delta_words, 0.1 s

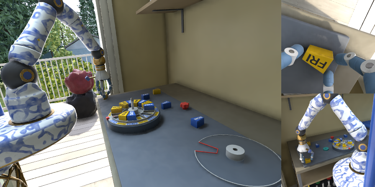R -255 277 996, 0 100 0, -11 0 99, 47, tips 0 -52 147, 18 11 147, -18 11 147. Base. Camera 318, -3 29 96, 100 10 0

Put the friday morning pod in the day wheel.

R right 0 close 14t500507500i494496500m506496500
